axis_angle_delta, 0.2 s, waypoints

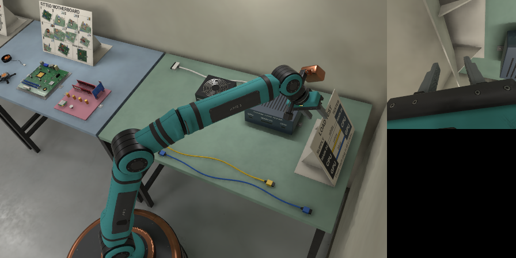R 917 -281 224, 42 -34 -84, -32 81 -49, 50. Base. Camera 200 -759 1227, 27 57 -78, 80 -58 -15

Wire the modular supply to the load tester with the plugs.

position: -9.3 2.6 -2.6; rotation: 0.29 0.00 -0.96 29.8
base: 0.1 0.0 0.0
